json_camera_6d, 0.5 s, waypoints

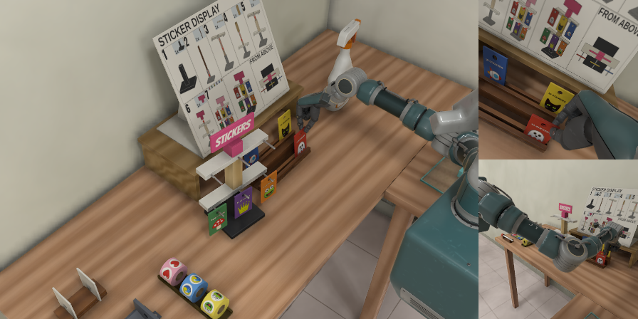R 200 -99 1636, -12 81 58, -76 -45 47, 0, tips 15 39 124, 16 54 126, 7 43 73, -10 40 64, -21 39 58. Base. Camera 1209, -1 -70 -72
{"arm": {"position": [0.200, -0.099, 1.636], "rotation": [-0.635, 0.382, -0.672, -0.763, -0.447, 0.467], "gripper": 0.000, "thumb": [0.015, 0.039, 0.124], "index": [0.016, 0.054, 0.126], "middle": [0.007, 0.043, 0.073], "ring": [-0.010, 0.040, 0.064], "little": [-0.021, 0.039, 0.058]}, "base": [0.000, 0.000, 0.000]}

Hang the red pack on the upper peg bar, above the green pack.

{"arm": {"position": [0.189, -0.112, 1.569], "rotation": [-0.637, 0.373, -0.674, -0.759, -0.456, 0.465], "gripper": 0.000, "thumb": [0.016, 0.042, 0.123], "index": [0.017, 0.051, 0.125], "middle": [0.007, 0.043, 0.069], "ring": [-0.010, 0.041, 0.061], "little": [-0.021, 0.040, 0.056]}, "base": [0.000, 0.000, 0.000]}
